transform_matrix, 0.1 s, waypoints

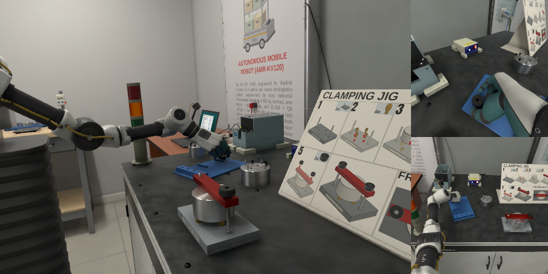R 740 -182 11, 52 25 -82, 43 -90 0, 24, tips 15 20 124, 15 75 126, 6 43 74, -10 41 66, -21 39 60. Base. Camera 221 -1089 282, 44 88 -19, 89 -46 -6
matrix: 0.738 0.433 0.517 0.740 0.353 -0.901 0.251 -0.182 0.574 -0.003 -0.819 0.011; gripper: 0.024; thumb: 0.015 0.020 0.124; index: 0.015 0.075 0.126; middle: 0.006 0.043 0.074; ring: -0.010 0.041 0.066; little: -0.021 0.039 0.060
base: 0.000 0.000 0.000

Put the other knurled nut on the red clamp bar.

matrix: 0.734 0.441 0.516 0.741 0.360 -0.897 0.255 -0.183 0.576 -0.002 -0.818 0.002; thumb: 0.015 0.019 0.124; index: 0.015 0.074 0.126; middle: 0.006 0.043 0.075
base: 0.000 0.000 0.001
